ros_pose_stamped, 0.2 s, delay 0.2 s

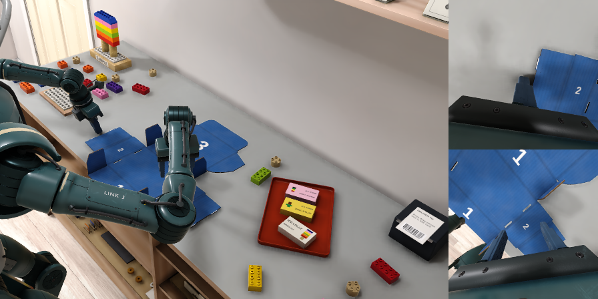R 484 -152 98, 8 18 -98, 88 -47 -2, 69. L 472 272 16, 25 -6 -97, 0 -100 7, 0. Base. Camera -123 -966 954, 55 57 -61, 73 -68 3
right_pose: {position: {x: 0.4838, y: -0.1522, z: 0.0980}, orientation: {x: -0.854, y: -0.510, z: -0.080, w: 0.058}}
right_gripper: {position: 0.0686}
left_pose: {position: {x: 0.4725, y: 0.2719, z: 0.0164}, orientation: {x: 0.991, y: 0.006, z: 0.128, w: 0.033}}
left_gripper: {position: 0.0000}
base: {forward: 0.0000, left: 0.0000, turn_left: 0.000}

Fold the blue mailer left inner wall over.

right_pose: {position: {x: 0.4934, y: -0.0932, z: 0.0753}, orientation: {x: -0.723, y: -0.686, z: -0.054, w: 0.053}}
right_gripper: {position: 0.0841}
left_pose: {position: {x: 0.4724, y: 0.2717, z: 0.0165}, orientation: {x: 0.991, y: 0.006, z: 0.128, w: 0.034}}
left_gripper: {position: 0.0004}
